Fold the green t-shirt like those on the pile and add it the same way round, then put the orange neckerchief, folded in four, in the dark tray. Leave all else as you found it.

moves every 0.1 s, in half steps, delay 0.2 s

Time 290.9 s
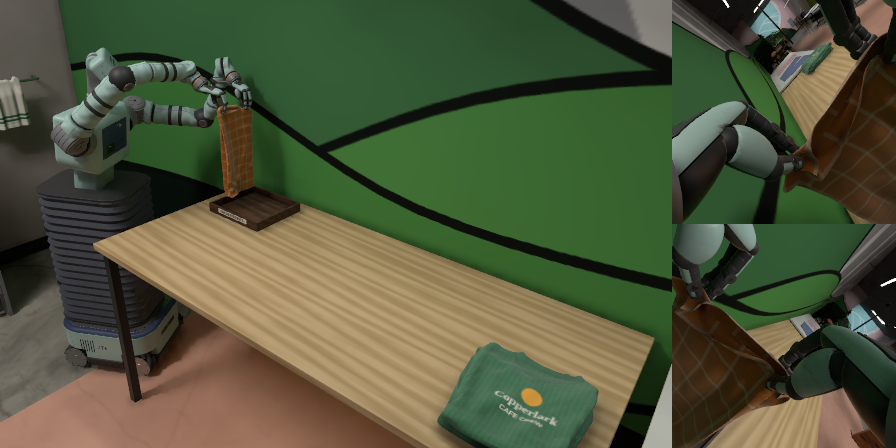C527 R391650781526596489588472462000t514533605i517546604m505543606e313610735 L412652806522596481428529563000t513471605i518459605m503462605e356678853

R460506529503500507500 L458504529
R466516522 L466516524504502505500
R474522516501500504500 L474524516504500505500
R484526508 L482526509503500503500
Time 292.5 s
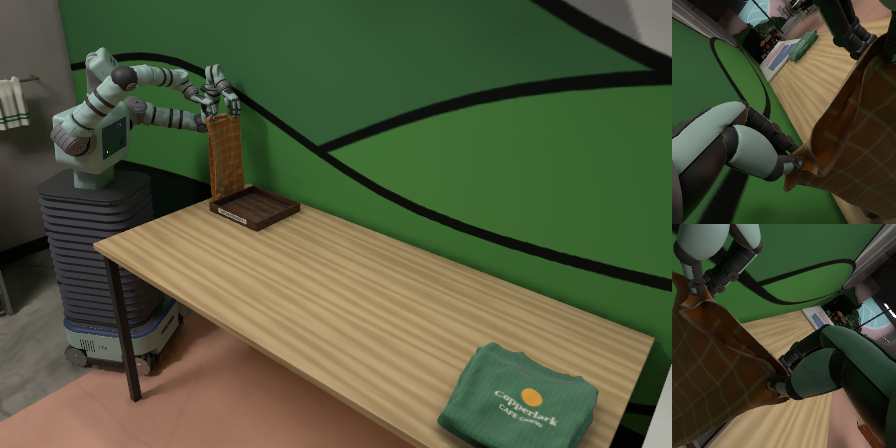C527 R378663792520598491590479462000t514532605i517546604m505543606e314612739 L398665817516598486427521565000t513471605i518459605m503462605e350689867

hold
R497496497
hold
hold
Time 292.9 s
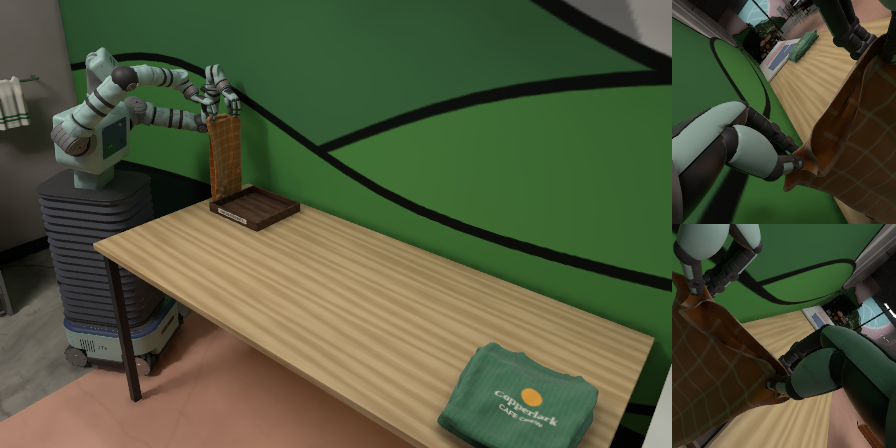C527 R378664792519598491590479462000t514532605i517546604m505543606e314612739 L398665817516598486427521565000t513471605i518459605m503462605e350689867

hold
hold
hold
hold
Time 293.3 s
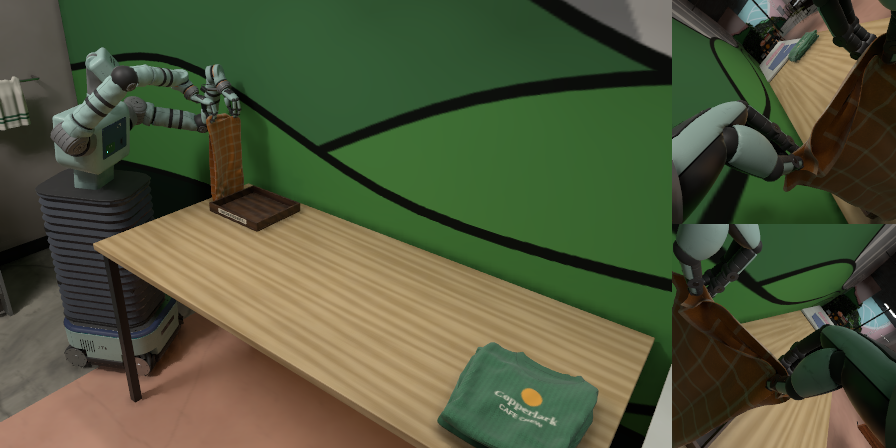C527 R378663792519598491590479462000t514532605i517546604m505543606e314612739 L398665817516598486427521565000t513471605i518459605m503462605e350689867

hold
hold
hold
hold
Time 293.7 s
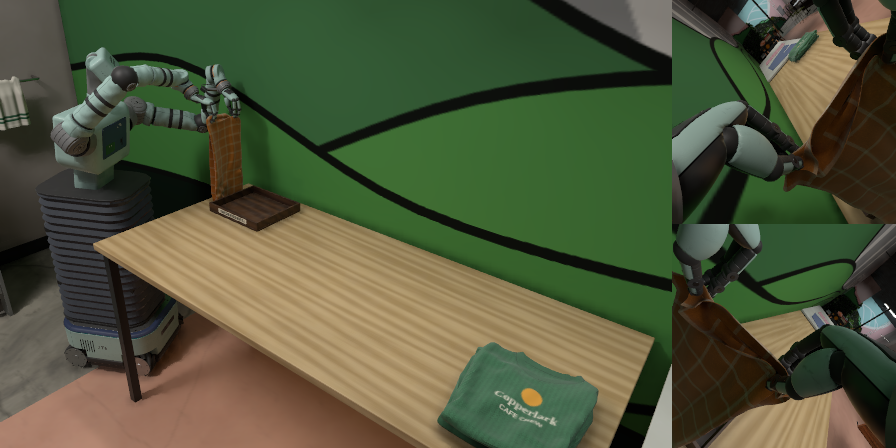C527 R378663792519598491590479462000t514532605i517546604m505543606e314612739 L398665817516598486427521565000t513471605i518459605m503462605e350689867

R503498492 L503498492
R511498485 L511500485
R516500481 L516500481499500498500
R519500478501500497500 L520500479
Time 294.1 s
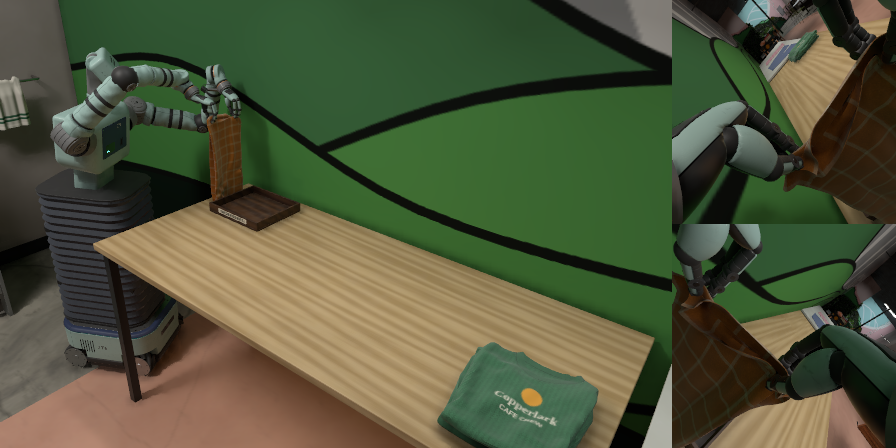C527 R380664791519598491590479462000t514532605i517546604m505543606e315612738 L400666815516598486426521564000t513471605i518459605m503462605e351689865

R520500475 L522502479497500499500
R522504474499500496500 L523502476
R524506474 L525504475499500496500e506508461
R526506473499500496500 L526506473e505510457
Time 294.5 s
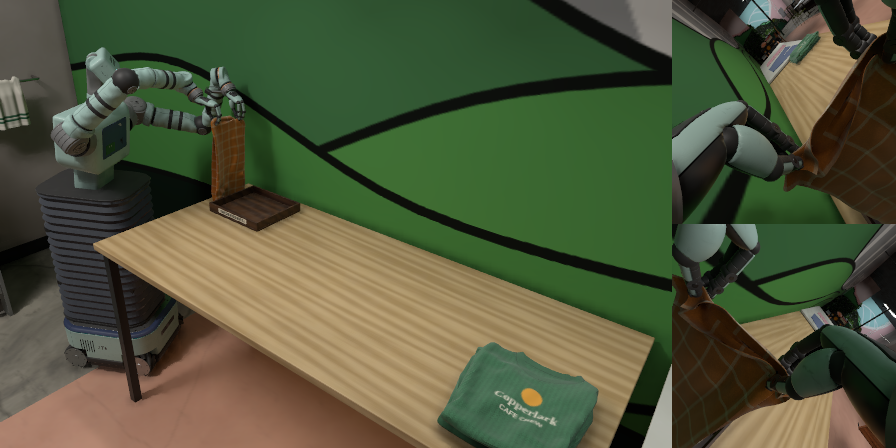C527 R385665786521597491590477462000t514532605i517546604m505543606e316614735 L405667811516597485427522564000t513471605i518459605m503462605e352690859

R529508469 L527508470499500496500
R529510469499502496500 L530510471498500494500
R529512469498500494500 L530512471498500494500
R529516469498500494500 L530514471496498495500
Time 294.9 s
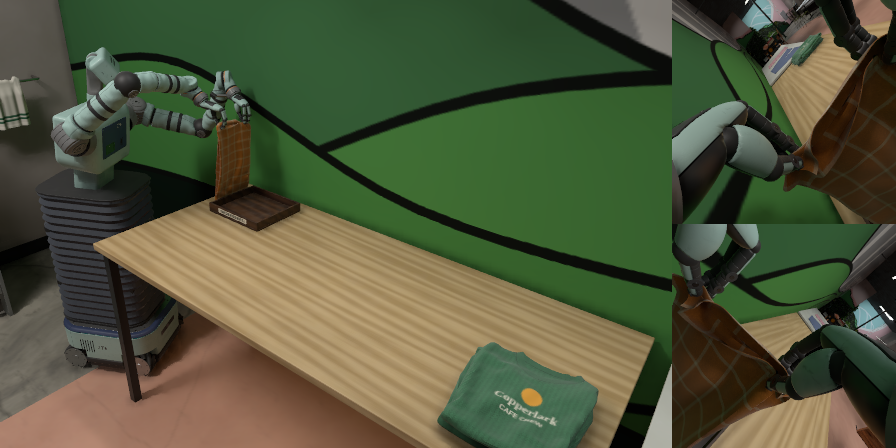C527 R391667781522597490589475462000t514532605i517546604m505543606e318615733 L411669805518597484427525564000t513471605i518459605m503462605e353691853

R529518469498500494500 L528518472496498495500
R527520470 L528520472498500494500
R528520472500500496500 L528520472498500494500
R528520472500500494500 L526520473496500495500
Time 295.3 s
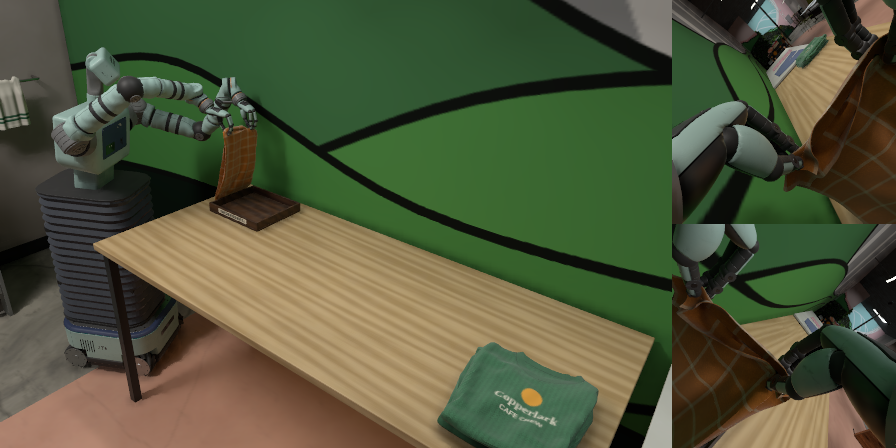C527 R400672773526596488588472462000t514532605i517546604m505543606e322620729 L420674798521596481428528563000t513471605i518459605m503462605e353693846

R524520474497500493500 L525520475496500495500
R523520476497500493500 L524520478496500495500
R520520479498500494500 L521520481496500495500
R518520480498500494500 L519520482497500493500
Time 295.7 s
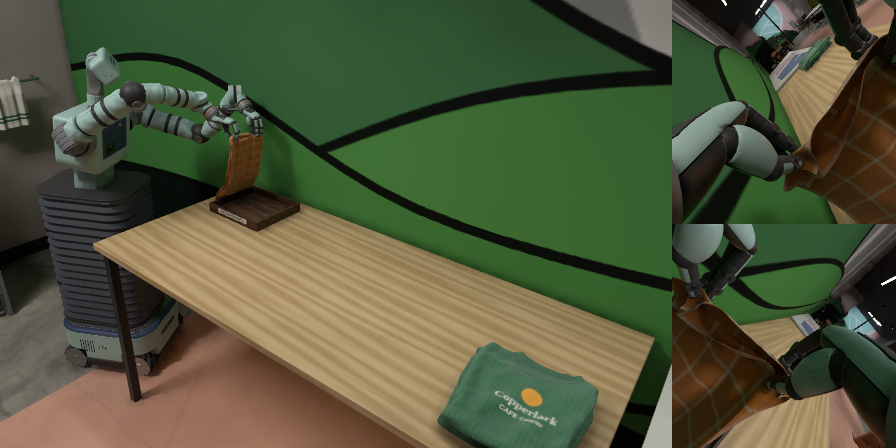C527 R405677768530595487587468463000t514532605i517546604m505543606e324623727 L426679793524595479429532563000t513471605i518459605m503462605e353694843

R517518483 L517518483498500494500
R515516483499500496500 L514514486497500497500
R511512485499500496500 L511512489497500497500
R506508489499500496500 L507512491499500496500
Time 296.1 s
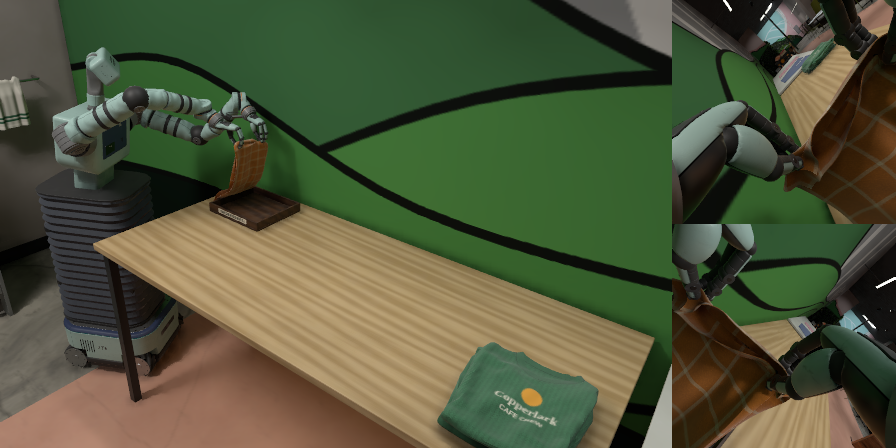C527 R411682764533593485586464463000t514532605i517546604m505543606e327627726 L431684789527593476430536562000t513471605i518459605m503462605e352696840

R502504495 L502506495
hold
L497496499
hold
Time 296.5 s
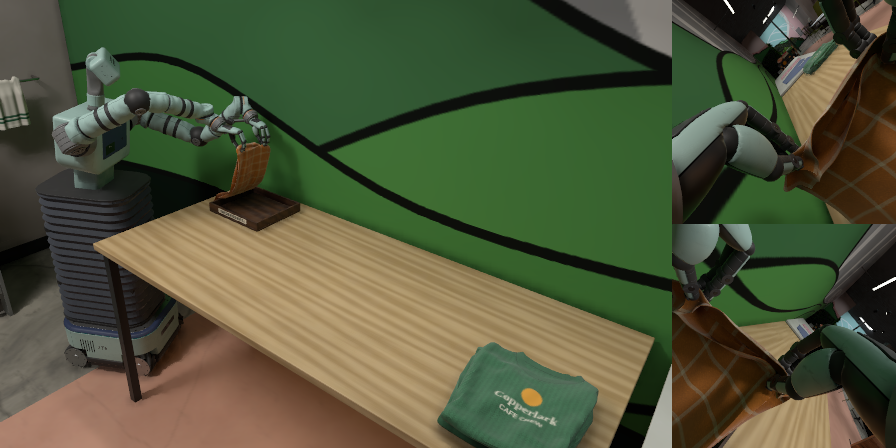C527 R412684763534593485585462464000t514532605i517546604m505543606e328628726 L433686788528593475430537561000t513471605i518459605m503462605e352696840

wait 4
R500502494501500497500 L501502497497500499500
R505508492500500496500 L504506494497500497500
R508512488498500494500 L507512491496500495500
R510514487497500493500 L511516489495500493500
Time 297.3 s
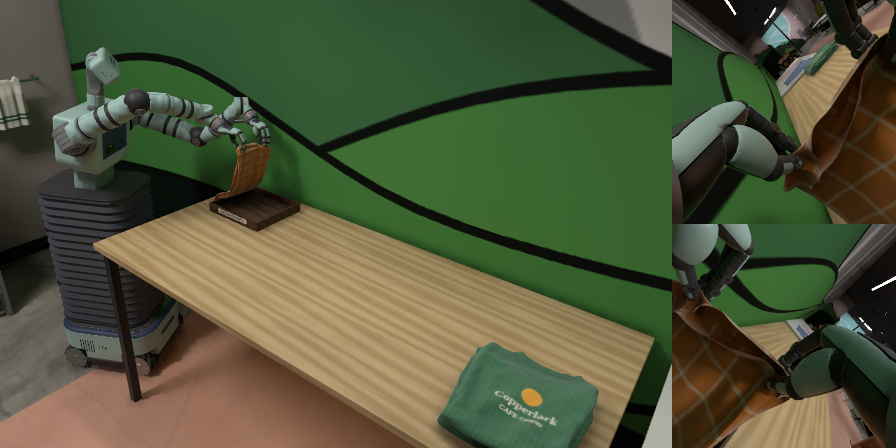C527 R413685762536592485585461464000t514532605i517546604m505543606e328629726 L433687787529592474431539561000t513471605i518459605m503462605e352697839

R512518487496500491500 L512516487495500493500
R513520484496500491500 L514518486495500491500
R513520484496500491500 L516522485495500491500
R515522483496500491500 L516524485493500492500
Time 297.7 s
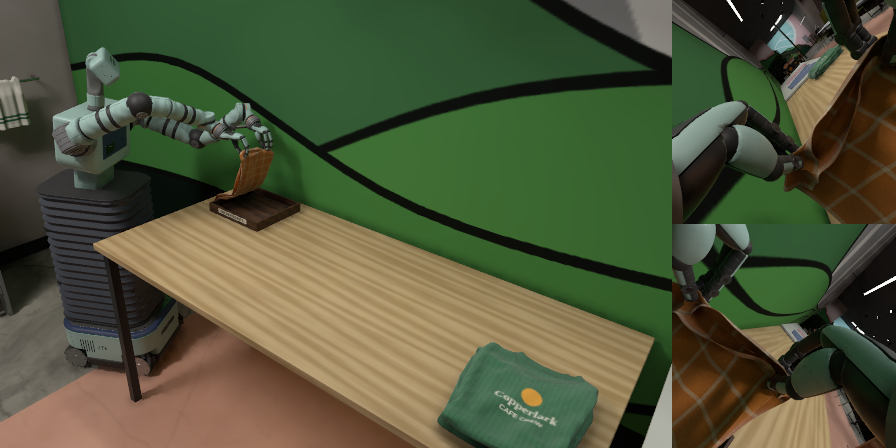C527 R416689760541590483582456464000t514533605i517546604m505543606e329632726 L436691784533590471433544559000t513471605i518459605m503462605e351699838

R515524483496500491500 L516522485493500492500
R515522483496500491500 L516522485495500491500
R515522483496500491500 L514522486495498491500
R513520484496500491500 L512520487493498492500
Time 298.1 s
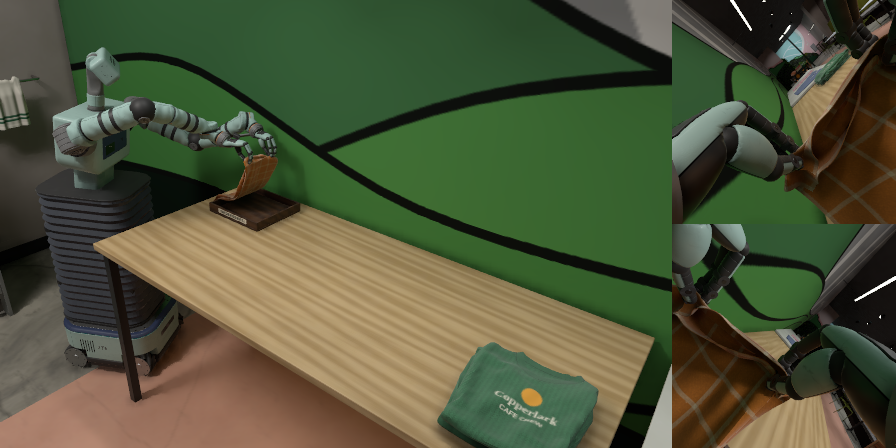C527 R421695756546586480579450466000t514533605i517546604m505543606e331636726 L441696781538586466435550557000t513471605i518459605m503462605e350701837

R509518486496500491500 L510518487493500494500
R508516488497500493500 L511516489495500493500
R509514490498500494500 L507514491497500493500
R505510492498500494500 L504510494
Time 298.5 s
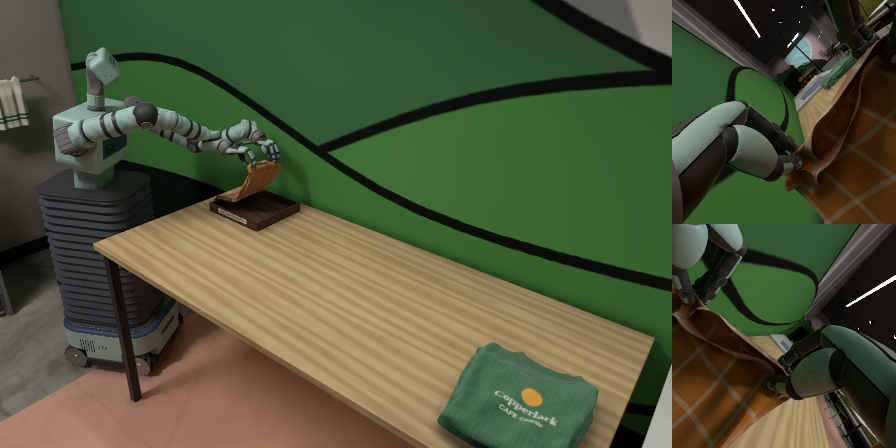C527 R425700753552582478576443467000t514533605i517546604m505543606e333642727 L445702777543582462438557554000t513471605i518459605m503462605e349702834

R500502494 L501504497497500499500
R499498496
hold
R496496500
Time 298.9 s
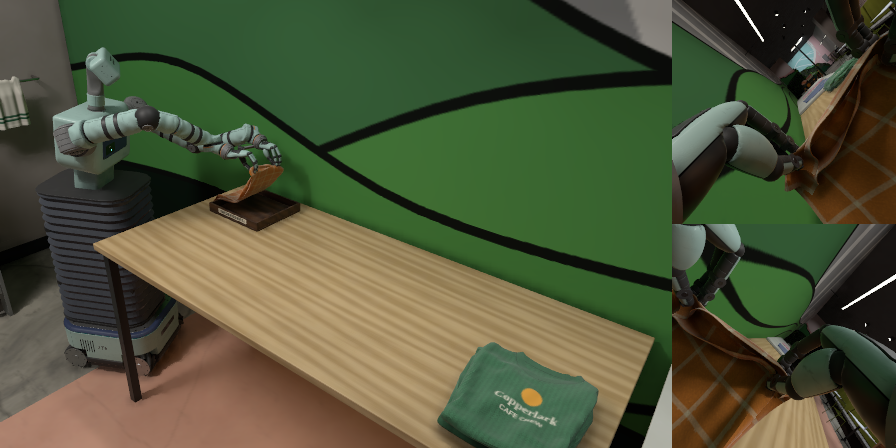C527 R426702752554581477574441468000t514533605i517546604m505543606e334644727 L446704776544581461439559553000t513471605i518459605m503462605e349702834

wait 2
L497496499
R500494496499500498500 L499494498499500498500
R503492492 L502492495
R503492492499500496500 L503490492499500496500
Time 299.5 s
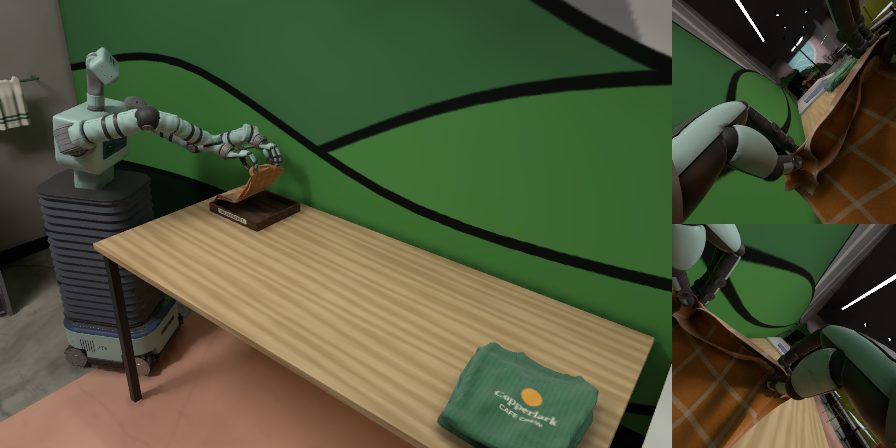C527 R426702752554581476574441468000t514533605i517546604m505543606e334644727 L446704776544580461439559553000t513471605i518459605m503462605e349702833

R505490490 L505488492
R508488488499500496500 L507488491499500496500
R508488488498500494500 L507488491496500495500
R507490491498500494500 L507488491
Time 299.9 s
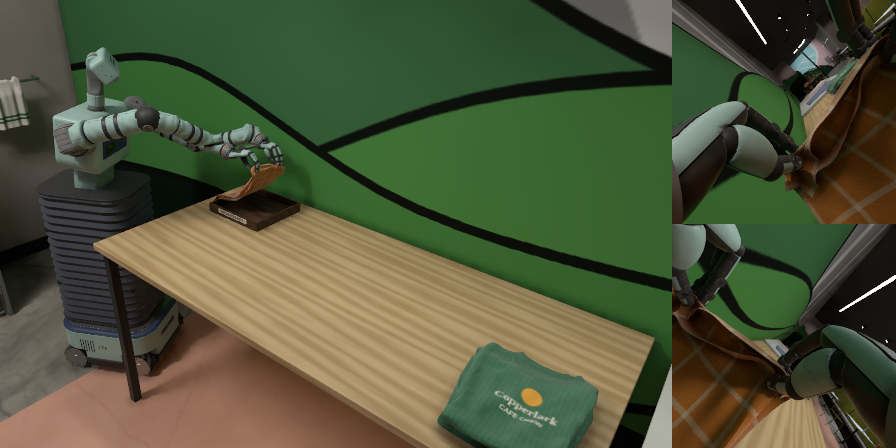C527 R428700750556579476573439469000t514533605i517546604m505543606e334644726 L449702774546579460441561552000t513471605i518459605m503462605e350699832

R507490491 L506490493499500496500
R505490492500500496500 L504492494499500496500
R503492492 L502492495
R500494494499500498500 L499494496499500498500
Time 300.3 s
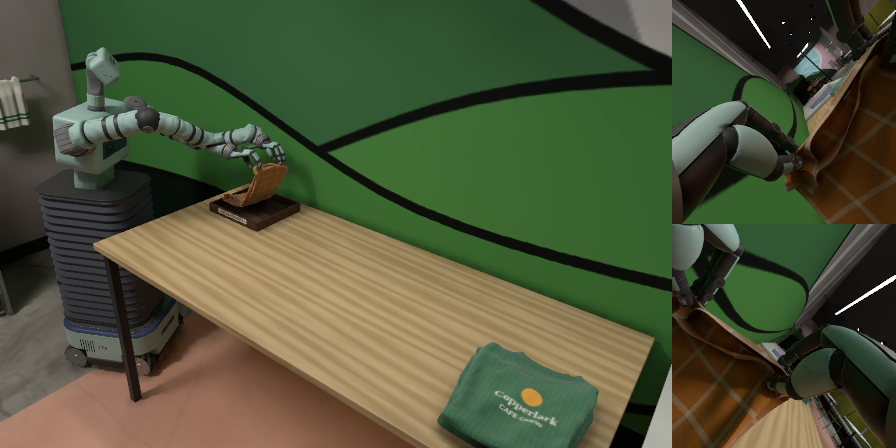C527 R430699748558577475571437470000t514533605i517546604m505543606e334645726 L451701773548577458442564551000t513471605i518459605m503462605e351697830

hold
hold
hold
hold
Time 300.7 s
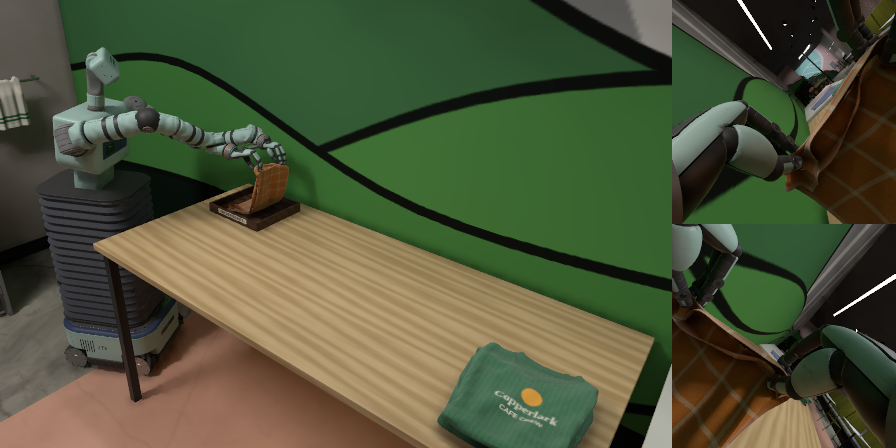C527 R431699747559577475570436470000t514533605i517546604m505543606e334645726 L451701772548577458443564551000t513471605i518459605m503462605e351696829

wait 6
R494502502 L493502503
R493510503 L491508504
R493514503501500502500 L491516505501500502500
R491518504 L490520506
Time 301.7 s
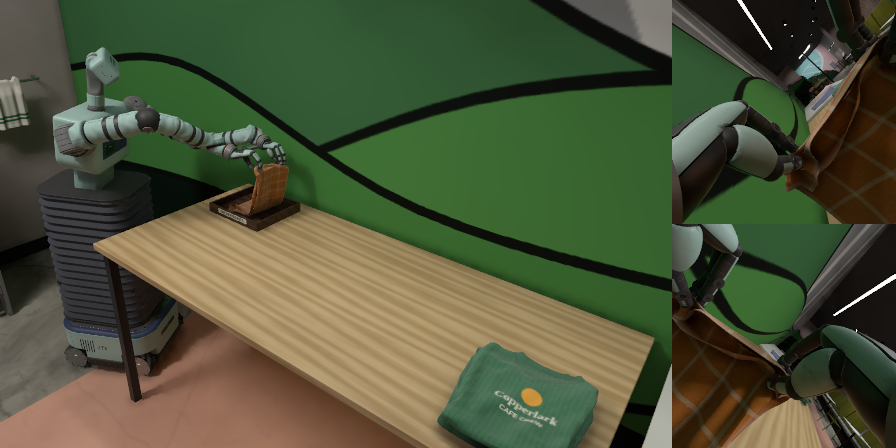C527 R431700748559577475570436470000t514533605i517546604m505543606e335645726 L451701772549576458443564551000t513471605i518459605m503462605e351696830

R489522504501500502500 L488520507503500501500
R488524507 L488522507503500501500
R486524508501500504500 L486524508503500503500
R486524508 L485524510
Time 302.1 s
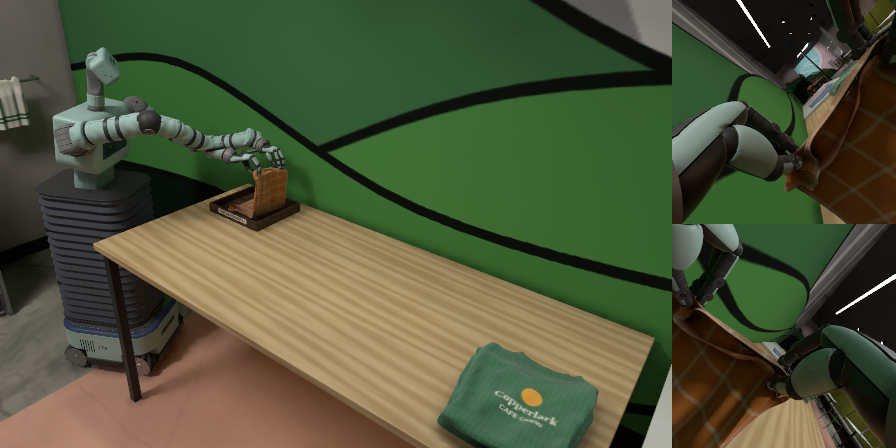C527 R429705749558578475571437470000t514533605i517546604m505543606e335648727 L449707774547578459441563551000t513471605i518459605m503462605e349701831

R484526508504500505500 L483526511504500505500
R483526511505500509500 L481526512507500508500
R480526514504500511500 L482526514508500510500
R478526515505500513500 L480526514508500510500
